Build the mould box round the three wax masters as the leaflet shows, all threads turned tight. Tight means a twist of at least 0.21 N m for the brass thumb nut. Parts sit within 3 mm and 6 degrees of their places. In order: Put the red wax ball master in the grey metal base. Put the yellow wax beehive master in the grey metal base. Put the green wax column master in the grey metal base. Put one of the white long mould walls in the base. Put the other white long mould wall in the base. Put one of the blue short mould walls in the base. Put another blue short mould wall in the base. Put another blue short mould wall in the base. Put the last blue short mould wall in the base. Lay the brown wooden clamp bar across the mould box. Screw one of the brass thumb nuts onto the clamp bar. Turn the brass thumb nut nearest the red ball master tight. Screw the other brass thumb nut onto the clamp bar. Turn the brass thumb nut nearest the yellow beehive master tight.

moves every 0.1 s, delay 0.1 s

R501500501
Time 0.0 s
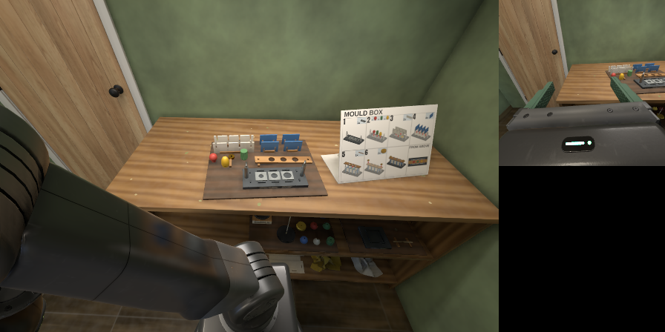C543 R394589304499507600600498501110e452518266 E499543

B500500504
B500500513
B501501527
B502502540
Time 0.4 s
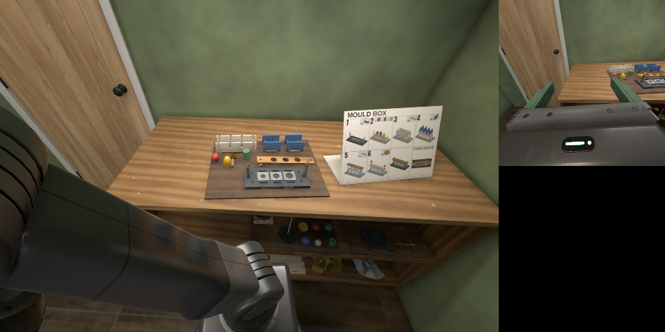C543 R394589304499507600600497501110e452518266 E499543

B502502551
B502502561
B502502568
B502502573
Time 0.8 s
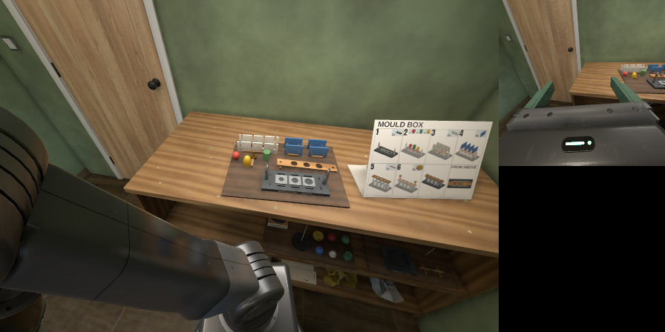C543 R394589304499507600600497501110e452518266 E499543

B502502576
B502503576
B502503573
B502502568
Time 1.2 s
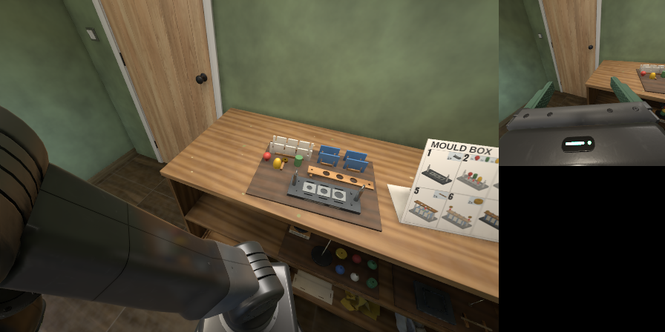C543 R393589304499507600600498501110e452518267 E499543

B502502561
B502502551
B501501540
B501501527
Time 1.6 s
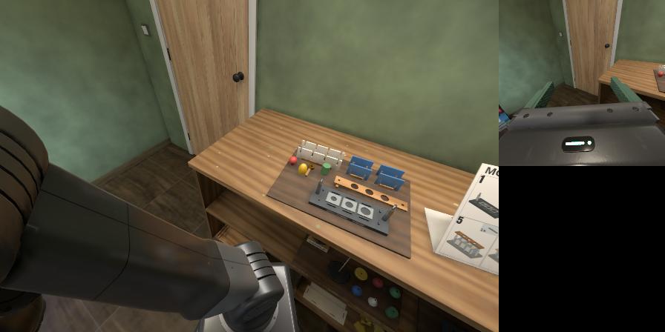C543 R394589304499507600600497501110e452518266 E499543

B500500513
hold
hold
hold
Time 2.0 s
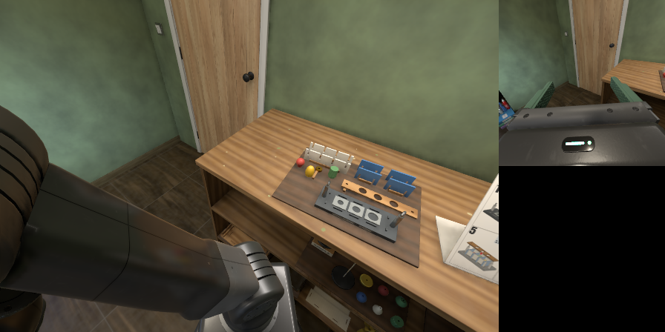C543 R393589304499507600600497501110e452518266 E499543

hold
E488500
E462499
E428499
E398498
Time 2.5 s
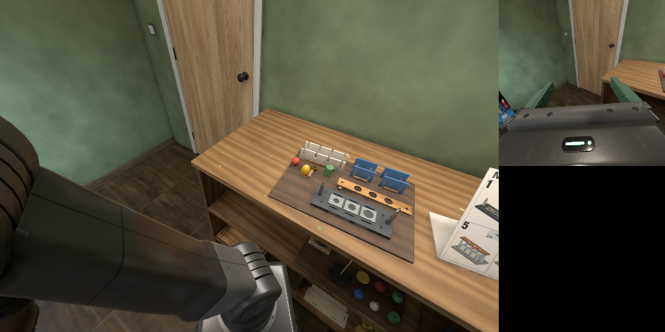C542 R388589295491507599600497509110e449518262 E494543

E382498
E384498
E404498
E438498
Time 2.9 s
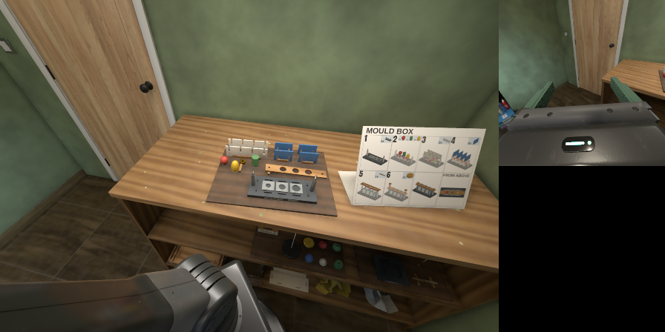C542 R370589237446507584584497554110e439518236 E467542

hold
hold
hold
hold
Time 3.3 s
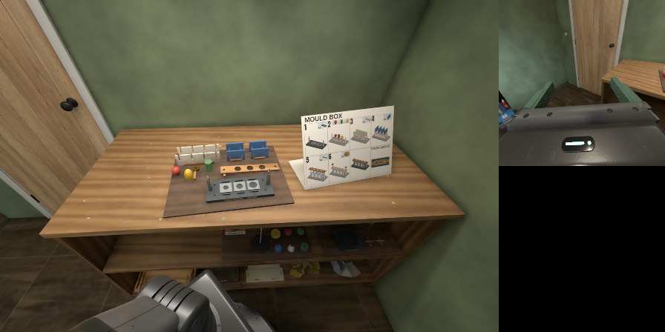C542 R370589217434507575575497567110e439518227 E458542

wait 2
R503501513499501500460
R505503526498503499460
R508505539496505499460
R510506547495506499460
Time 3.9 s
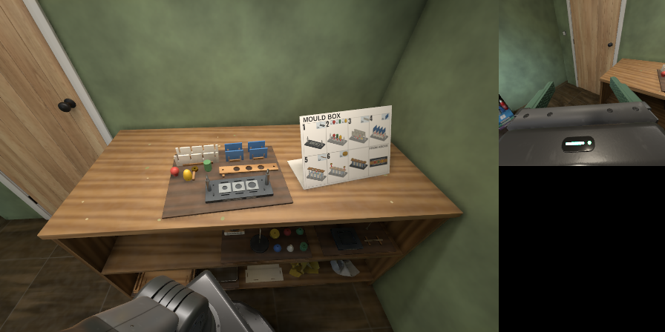C542 R371590224436509576576498565086e440516232 E458542

R512507552495507499500
R512507554495508499500
R512507555495508499500
R513507555495507499500
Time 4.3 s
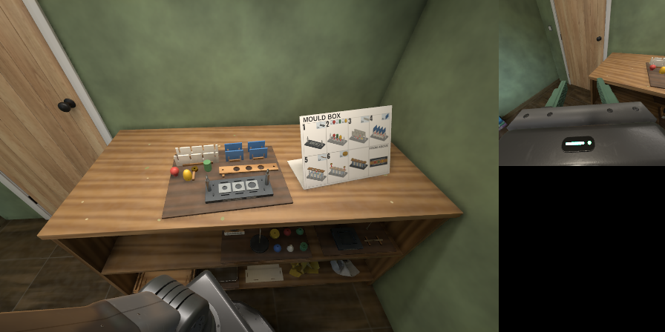C542 R376593245444515582583502556057e442512244 E458542

R513507555494507498500
R513507555494507498500
R513508554495508499500
R512508553495508499500
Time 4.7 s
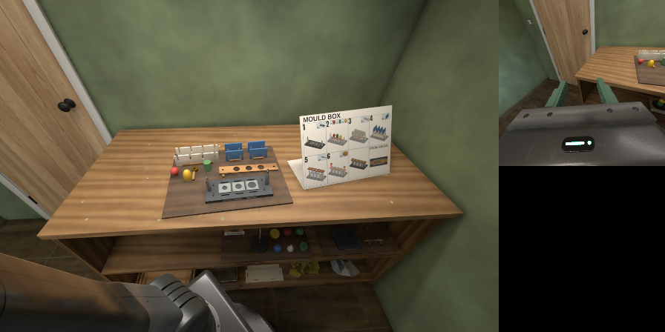C542 R381596266452522585587504549057e446509254 E458542

R512507553495507499500
R513507554495507499500
R513508554495507499500
R512507553495507499500
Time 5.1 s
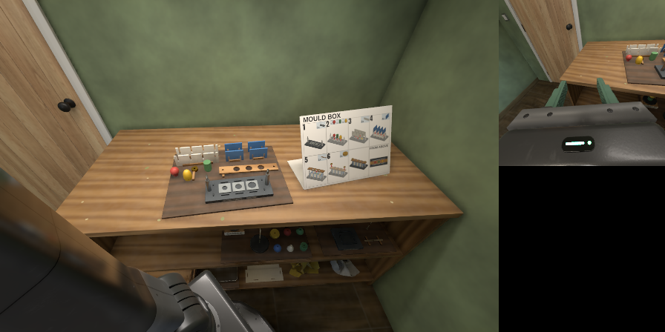C542 R387600291463530588593506537057e452507267 E458542

R513507553495507499500
R513507552495507498500
R512507551495507498500
R511507549495506499500
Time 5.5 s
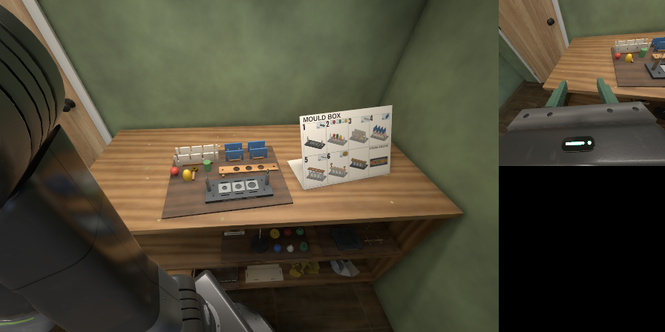C542 R393603314473538589596507526057e459507272 E458542

R510507548495506499500
R510506547496506499500
R510506549496506499500
R511507551495507499500
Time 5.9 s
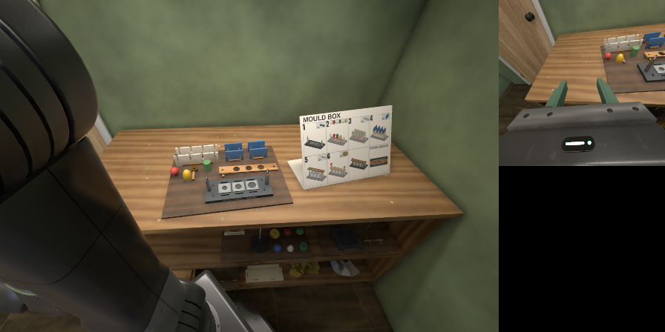C542 R397606335482545588598507516057e458507271 E458542

R511509553495507499500
R511510553495507499500
R511511553495507498500
R511512552496507498500
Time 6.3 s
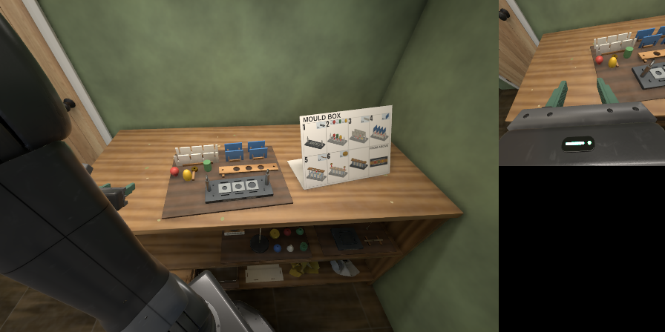C542 R403610357492552585600506505057e450507278 E458542

R511514552496507499500
R511516552495507499500
R511517551495507499500
R511518550495507499500
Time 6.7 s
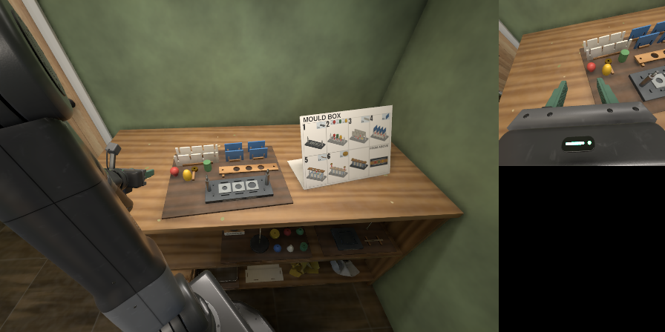C542 R408617379502558581600504494057e442510294 E458542

R511518550495507498500
R511519550496507498500
R510518546496507499500
R508515539496506499500
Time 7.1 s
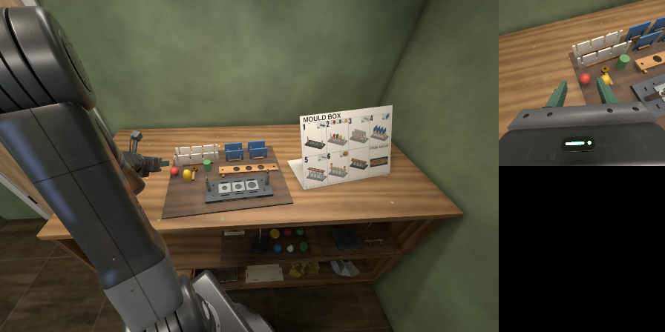C542 R413624397510563577599502485057e438515307 E458542

R506510528498504499500
R504506518499502499500
R502502509
R500500503500501500500
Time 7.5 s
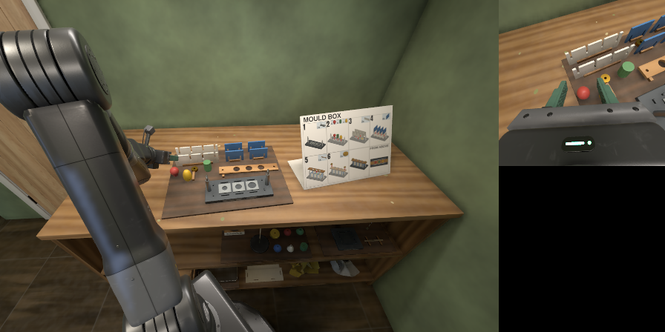C542 R416629410516567573598500479057e434520317 E458542

hold
hold
hold
hold
hold
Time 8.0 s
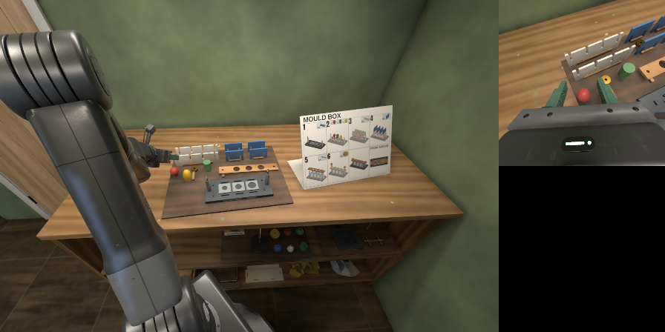C542 R416629411517567573597500478057e434520318 E458542

hold
R500499498
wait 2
R500500499
R500508500
R501518500
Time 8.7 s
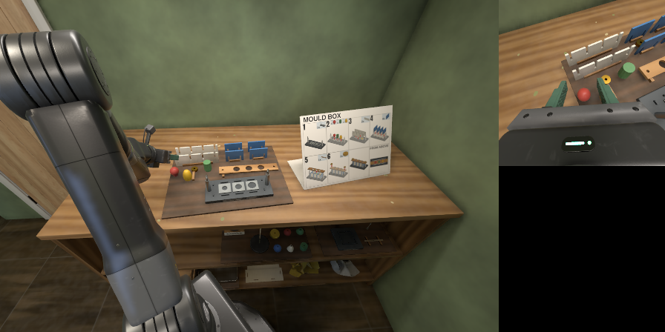C542 R416629410517567573597500478057e434520318 E458542

R501528500500499500500
R501533500
R501534500
R500530499
